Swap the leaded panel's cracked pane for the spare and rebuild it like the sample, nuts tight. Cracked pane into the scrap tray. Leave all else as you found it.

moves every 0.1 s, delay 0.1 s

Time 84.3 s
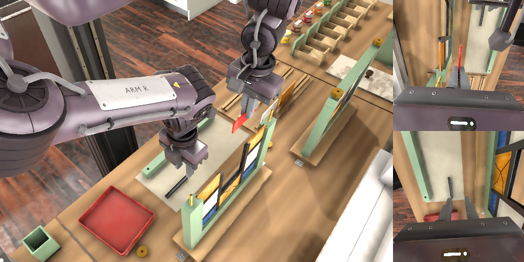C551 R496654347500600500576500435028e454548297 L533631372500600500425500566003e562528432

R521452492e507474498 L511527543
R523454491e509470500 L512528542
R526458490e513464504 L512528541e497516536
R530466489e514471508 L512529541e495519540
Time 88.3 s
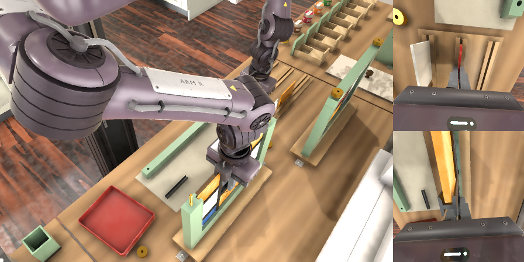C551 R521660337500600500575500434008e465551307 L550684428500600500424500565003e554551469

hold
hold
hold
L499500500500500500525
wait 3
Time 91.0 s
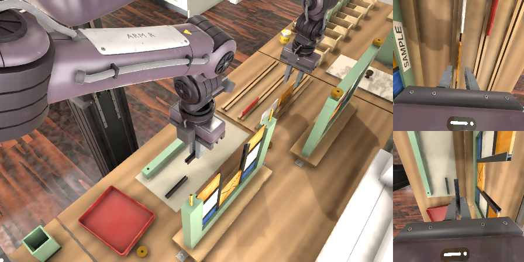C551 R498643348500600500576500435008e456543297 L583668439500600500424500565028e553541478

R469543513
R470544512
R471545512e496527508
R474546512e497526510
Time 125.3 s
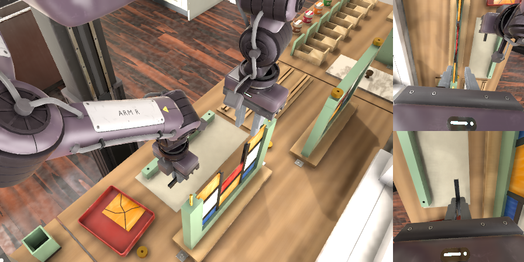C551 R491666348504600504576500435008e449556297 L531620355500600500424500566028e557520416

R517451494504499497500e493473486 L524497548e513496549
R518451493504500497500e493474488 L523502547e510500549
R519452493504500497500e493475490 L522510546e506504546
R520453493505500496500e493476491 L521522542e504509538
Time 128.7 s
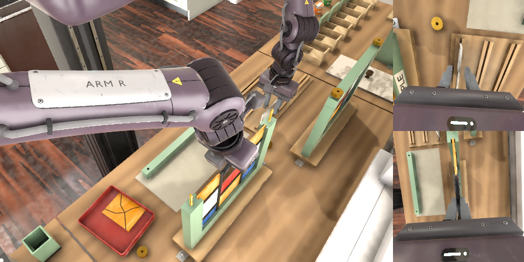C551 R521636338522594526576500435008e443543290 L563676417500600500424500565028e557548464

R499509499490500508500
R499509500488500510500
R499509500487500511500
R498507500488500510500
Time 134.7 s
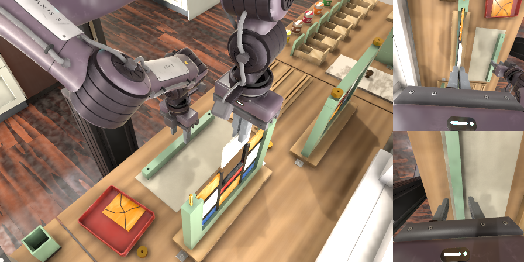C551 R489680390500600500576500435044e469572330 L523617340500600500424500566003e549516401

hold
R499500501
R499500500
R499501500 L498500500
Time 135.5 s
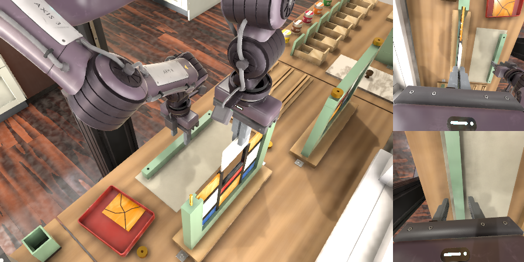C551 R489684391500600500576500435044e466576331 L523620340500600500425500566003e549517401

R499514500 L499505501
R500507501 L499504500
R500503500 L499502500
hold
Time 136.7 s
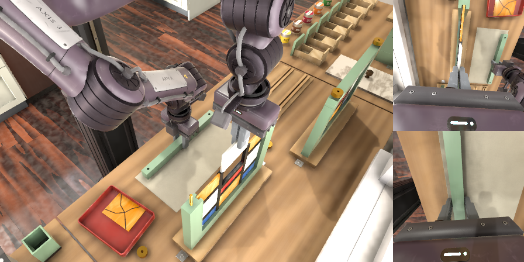C551 R489689391500600500576500435024e465578333 L523622340500600500425500566003e549519401

hold
hold
L499502501
L499508501
L499514500
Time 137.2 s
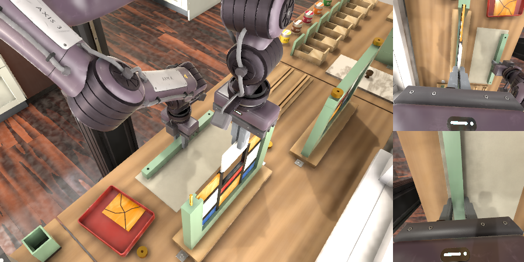C551 R489689391500600500576500435023e465578332 L523623340500600500424500566003e549520400

L498520500
L498523500500500500500
L499522501
L499517500e497509495
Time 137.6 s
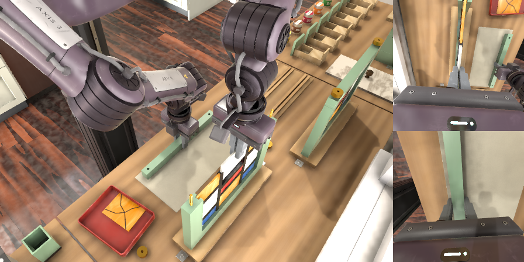C551 R489689391500600500576500435023e465578332 L523633340500600500424500566003e548526398

L499513501e497506495
L498508501
hold
L499500501
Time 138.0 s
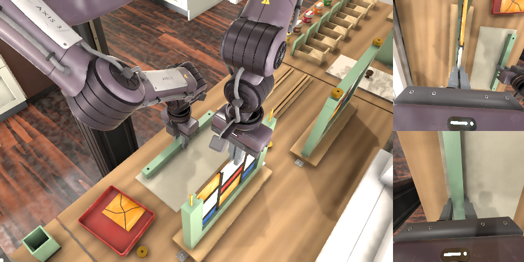C551 R489689391500600500576500435023e465578333 L523637340500600500424500565003e548528397

hold
hold
L499499501500500500539
hold
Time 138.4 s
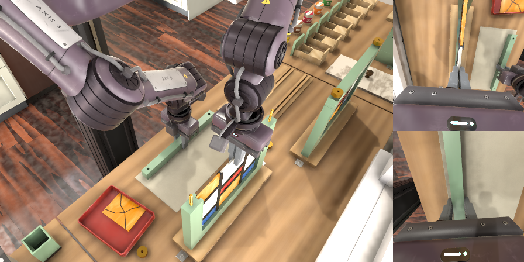C551 R489689391500600500576500435023e465578333 L523637340500600500424500565003e548528398

L499500500
hold
hold
hold
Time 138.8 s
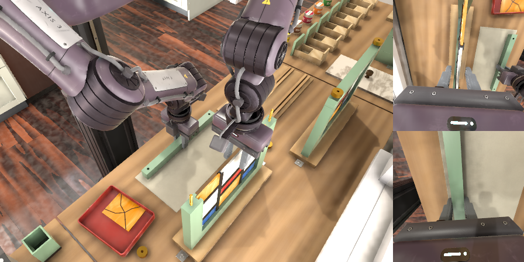C551 R489689391500600500576500435023e465578333 L523637340500600500424500565042e548528398

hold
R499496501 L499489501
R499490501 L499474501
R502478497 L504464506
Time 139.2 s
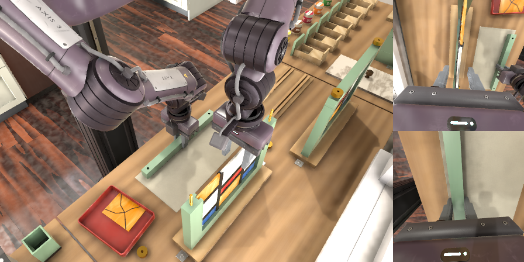C551 R489687391500600500576500435023e466577332 L523632340500600500424500566042e549525399

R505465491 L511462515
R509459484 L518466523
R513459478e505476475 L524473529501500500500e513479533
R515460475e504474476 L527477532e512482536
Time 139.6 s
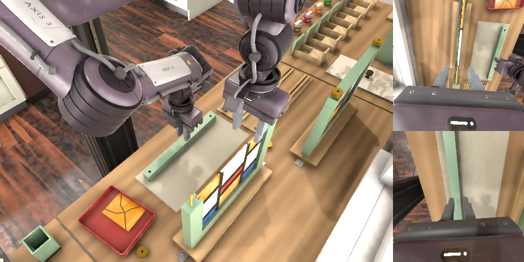C551 R493670384500600500576500435004e467569322 L531617349500600500424500565042e554515411

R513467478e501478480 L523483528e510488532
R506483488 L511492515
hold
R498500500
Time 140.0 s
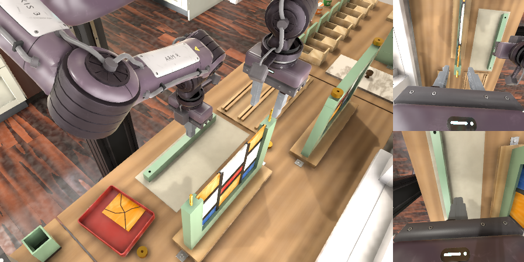C551 R497661378500600500576500435000e467563317 L538613357500600500424500566042e557512420

R498499499500500500540 L498499499
R498499500500500500540
R499500501500500500540
R499500501500500500539
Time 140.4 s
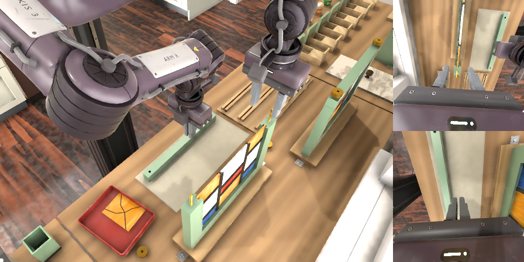C551 R497661378500600500576500435019e467563317 L537613357500600500424500566042e557512420

hold
hold
R498500501
R496504504
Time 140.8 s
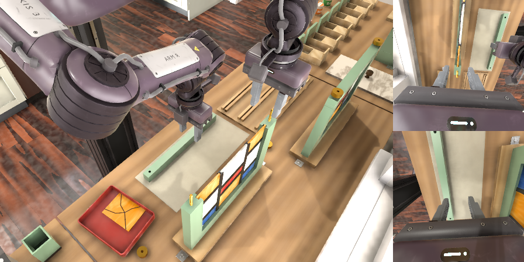C551 R497662378499600500576501435044e467563317 L537613357500600500424500566042e557512420

R493511510
R488522517
R485531520500500499500
R487535519
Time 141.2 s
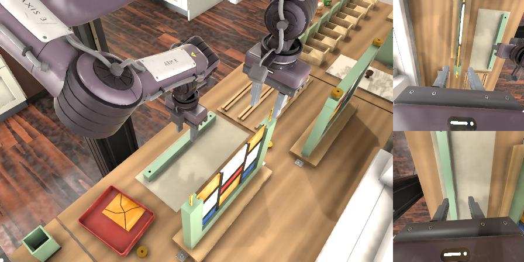C551 R493671385500600500576500435044e467570323 L537613357500600500424500566042e557512420

R490535513
R494530507
R498524501e499507510
R499518500
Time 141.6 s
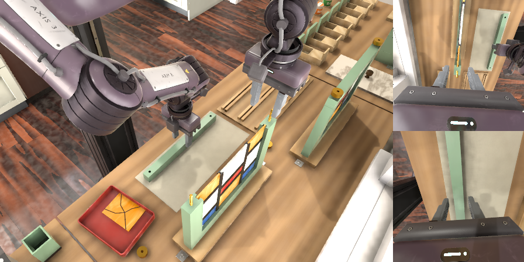C551 R490685388500600500576500435044e466576329 L537613357500600500424500566042e557511420

R499512500
R498506500
R499501500
hold
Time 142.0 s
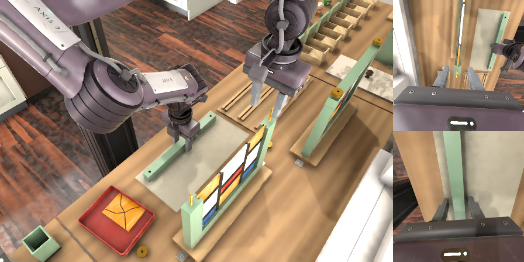C551 R490688388500600500576500435044e465577331 L537613357500600500424500566042e557511420

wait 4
R499500499
hold
hold
R499499500500500500460
R499499500500500500460
R499499500500500500460
hold
hold
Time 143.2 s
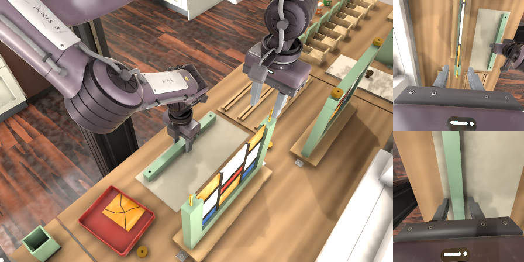C551 R491688388500600500576500435035e465577331 L537613357500600500424500566042e557511420

R499500500500500500472
hold
R499496500 L501497504
R499490500 L506494509
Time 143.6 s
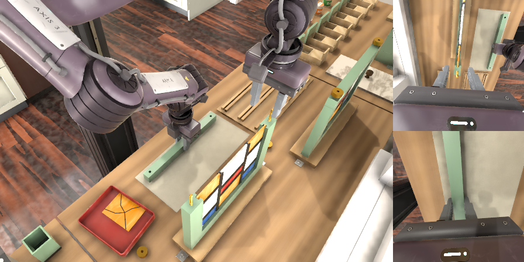C551 R491688388500600500576500435023e465577330 L537613357500600500425500566042e557511421

R502477496 L513489517
R505462490 L521485526
R510454483e506475476 L525482531
R513453477e506471475 L526482532
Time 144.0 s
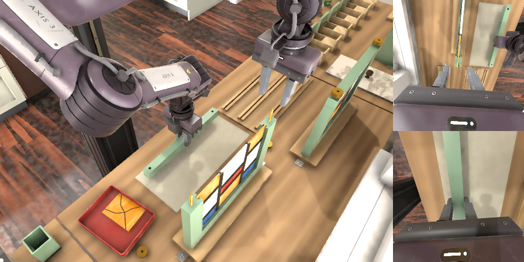C551 R493676385500600500576500435023e467570323 L545608366500600500424500566042e559509434

R515454473 L521485527
R516456471 L514489518
R517457470 L507494509
R517457470e502464481
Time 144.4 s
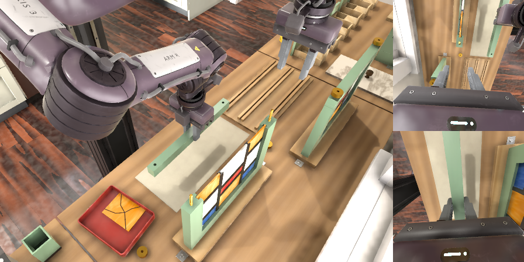C551 R500656373500600500576500435023e466558312 L554602376500600500424500566042e559507445

R517457470e504454483 L498499500
R517457471e503453487
R517457471e498456488
R517457471e496456490
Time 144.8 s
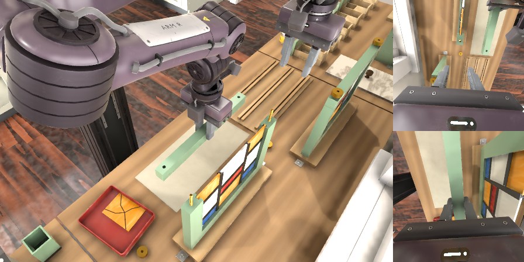C551 R508637360500600500576500435023e467538305 L554602376500600500425500566042e559507445

R518457470e496453494
R518458468e493457495
R517466469e493471497
R516478471e496484499
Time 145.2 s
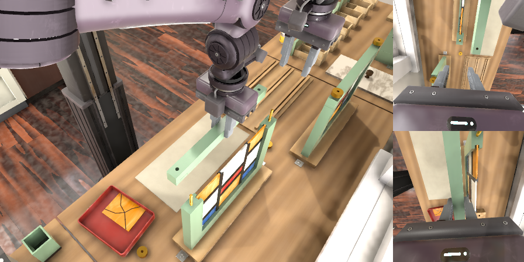C551 R517618346500600500576500435023e464520302 L554602376500600500424500566042e559507445

R512494479e501489503
R505510489e505496505
R501513497e504503503
R499506500
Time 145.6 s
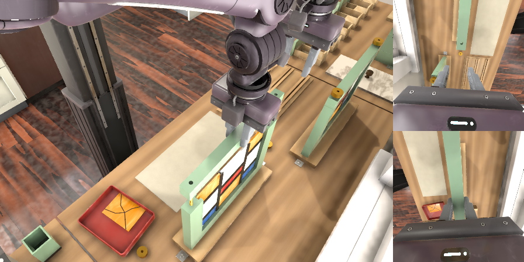C551 R522618338500600500576501435023e464517303 L554602376500600500424500566042e559507445

hold
hold
L498499500
hold
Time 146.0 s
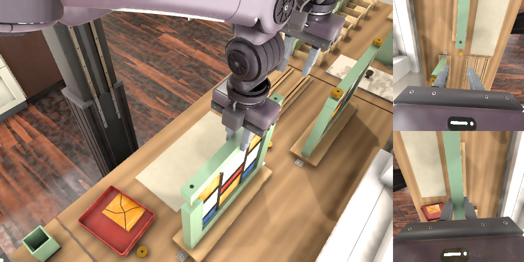C551 R522619338500600500576500435023e464518303 L554602376500600500424500566042e559507446

R498500500500501500500
R498502501
R499503501
R499504500
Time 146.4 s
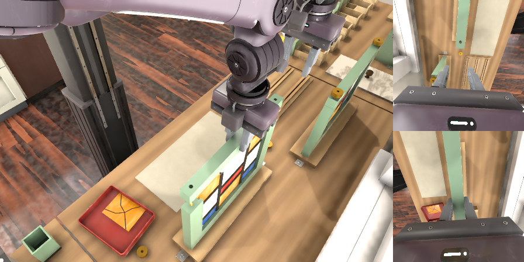C551 R522620338500600500576500435023e465519303 L554602376500600500424500566042e559507446

R498505500
R498506500
R498506500
hold
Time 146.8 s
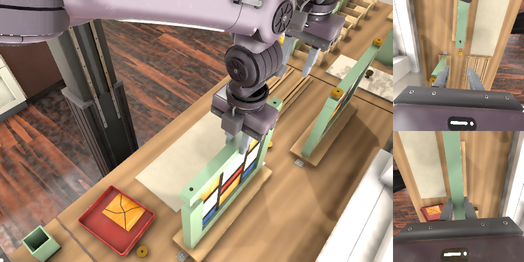C551 R522622338500600500576500435023e465520303 L554602376500600500424500566042e559507446

hold
hold
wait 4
R497510500
R497519500
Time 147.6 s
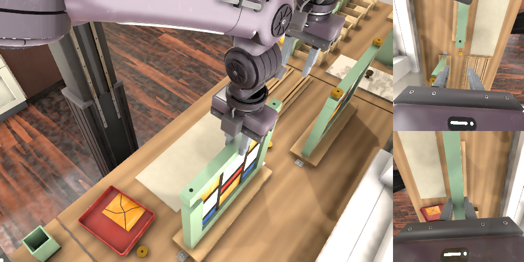C551 R522623338500600500576500435023e465522303 L554602376500600500424500566042e559507446

R498518500
R499511500
R498505500
hold
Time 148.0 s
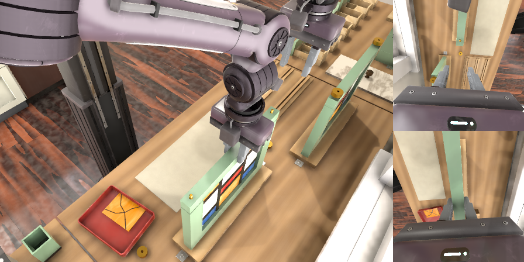C551 R522631338500600500576500435023e466525304 L554602376500600500424500566042e559507446

hold
R498500500500500500521
hold
hold
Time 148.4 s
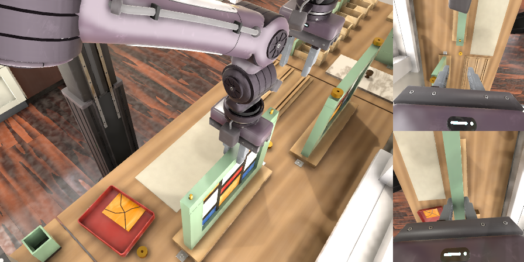C551 R521631338500600500576500435023e466525304 L554602376500600500424500566042e559507446

hold
hold
hold
R498490500 L498504501500498500500
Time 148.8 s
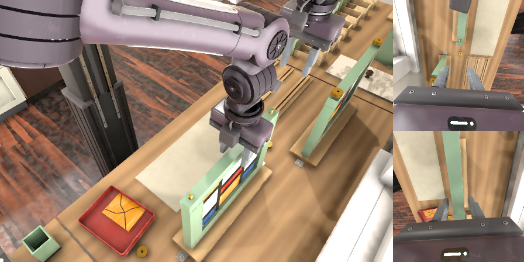C551 R522631338500600500576500435044e466525304 L554602376500600500424500566042e559507446

R498475500e497484499 L499513503500495500500
R493468497500496499500 L500526505500492499500e503510496
R483471491500487499500 L501540508500488499500e505517495
R473481485500479500500 L501549509500484500500e506524495
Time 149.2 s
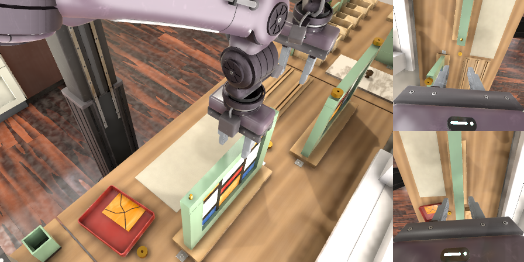C551 R518619337501600500581499442044e461517301 L555614379500600500417500556042e561512445

R468493481500475501500 L501551509500483500500
R466501480500473501500 L502551508500484499500e505536498
R464504479500472500500 L502551509499485499500
R464505480500471500500 L502551510499485500500
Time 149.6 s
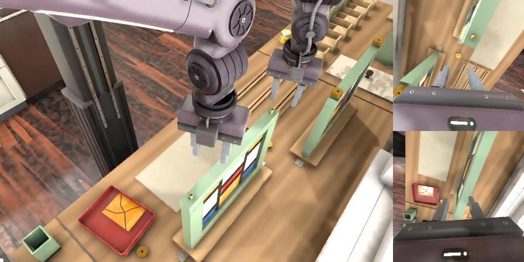C551 R504618328500600500598500479044e449512294 L556637382500600500406500533042e563527444

R463507480500470500500 L502551509500485500500e499537496
R464510480500471500500 L501552509500486500500
R465514480500472500500e470511487 L501552509499486499500
R467521481500473500500e466527484 L502551507499487499500
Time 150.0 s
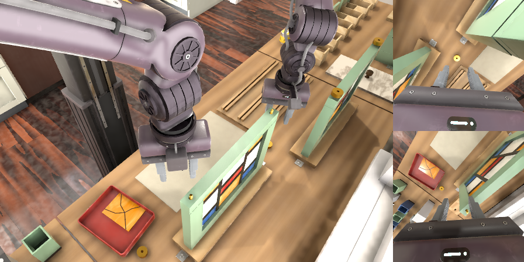C551 R489623319500600500597500523044e435512287 L558661387500600500401500511042e562542442

R469529483500476500500e468535486 L501551507500487500500
R475536486500480500500e476541491 L501544507500489500500
R480543488500483500500e481541494 L500532505499492500500
R482547491500486500500e490533499 L500518503499495499500
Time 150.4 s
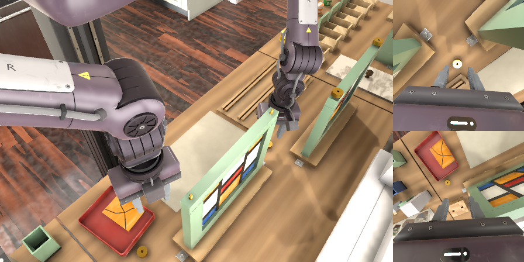C551 R478639312500600501585500553044e423529283 L558681389500600500400500494042e559554438

R485547493499488500500e496531501 L500506502
R487547493499489500500e498529502 L500499501500500500500
R487548494500490499500e501528504
R488549494500490499500e500531506
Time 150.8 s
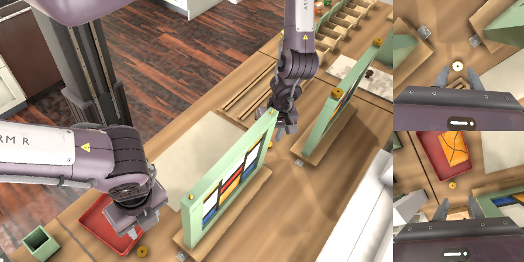C551 R471661309500600500575500567044e421542284 L559682389500600500400500493042e558555438

R489549494500491500500e503531507
R490541496500493500500
R494528497500495499500
R496516499500497499500e501511504
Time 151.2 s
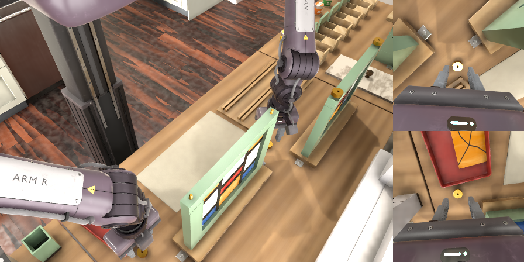C551 R467680306499600501567500575044e422553286 L559682389500600500400500493042e558555438

Re499508503
R499500500
hold
L499500501
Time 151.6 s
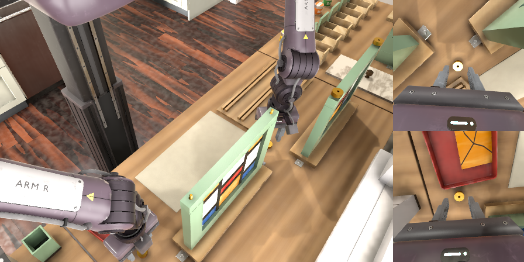C551 R467681306500600501566500575044e422554287 L559682389500600500400500493042e558555438

hold
hold
R501499502
L500500501
hold
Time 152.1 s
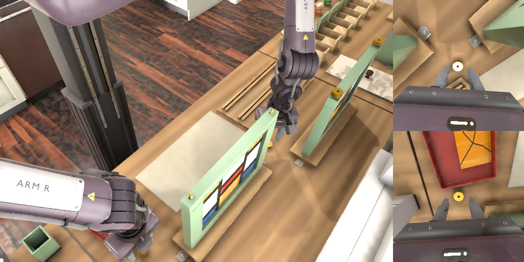C551 R468681306500600501566500575044e422554287 L559683389500600500400500493042e558555438

L499499501
hold
R499500501 L499500501
R499504501 L499507501
R499508501 L499514501
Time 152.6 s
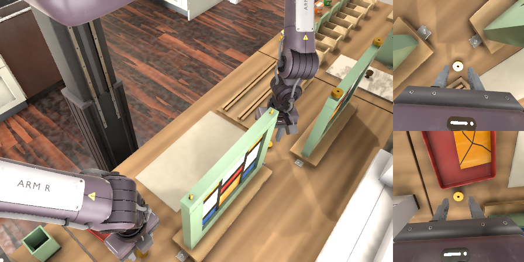C551 R468682306500600501566500575044e422555287 L559684390500600500400500493042e557556437

R499514501 L500516501
R500518500499499500500 L500515500
R500516501 L499509500
R499510500
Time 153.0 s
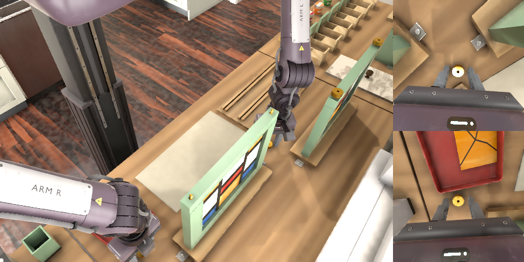C551 R468689306500600500565500576044e425559289 L559690389500600500400500493042e555560435

R499504501
hold
hold
hold
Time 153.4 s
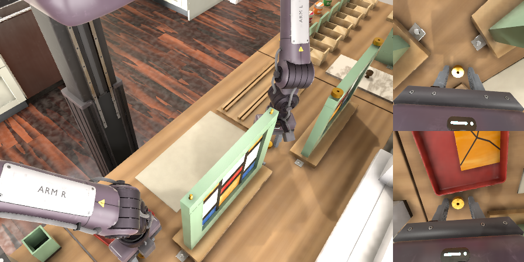C551 R468690307500600500565500576044e425560290 L559690390500600500400500493042e555560435

hold
R499500500
R499500499
hold
R499499500
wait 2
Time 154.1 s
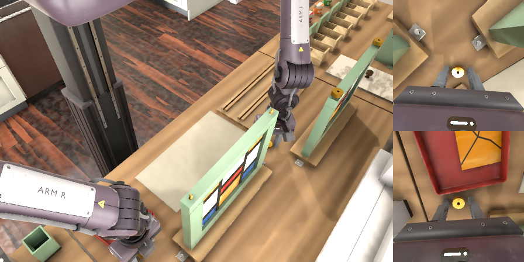C551 R467690306500600500565500576044e425560290 L559690390500600500400500493042e555560435

R499499501500500500460 L499500501500500500460
R499499501500500500460 L499500501500500500460
R499499501500500500460 L499499501500500500460
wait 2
R500500500500500499469
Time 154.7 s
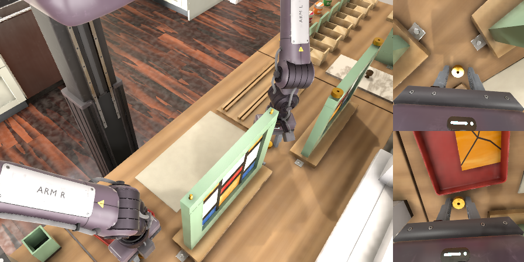C551 R467690306500600500565500576024e425560290 L559690390500600500400500493042e555560435

hold
L500500500500500500462
hold
hold
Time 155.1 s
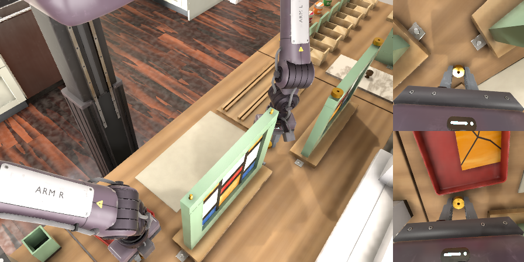C551 R468690306500600500565500576024e425560290 L559690390500600500400500493024e555561435

R499499501 L499499501
R499495501 L499494501
R499489500 L499486500
R500480500 L499471499500499500500e508481507
R499471502 L498457499500498500500e511473511
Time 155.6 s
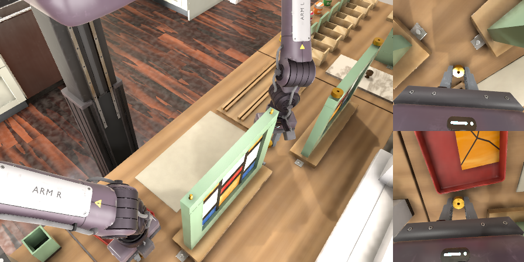C551 R468687306500600500565500576024e423557288 L559686389500600500400500493024e558556437

R501460502500496500500 L497451497500496500500
R503453501500490501500e495472491 L496451496500495500500
R506452501500485501500e499470492 L496450494500495500500
R508454502500481500500 L495450493500494500500
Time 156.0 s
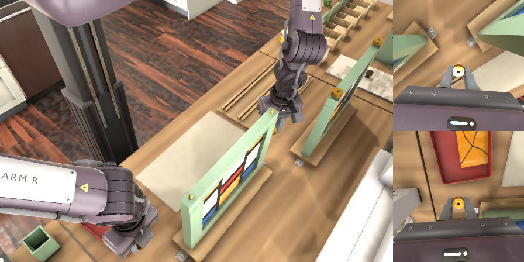C551 R469669306500600500557500582024e419545284 L558665388500600500401500486024e561544445

R510457503500477500500 L495450493500493500500
R511459503500474501500 L494451493500493500500e502480502
R511461503500472501500 L494451491501492501500e502480498
R512463503500470500500 L493452490501491501500e501481498
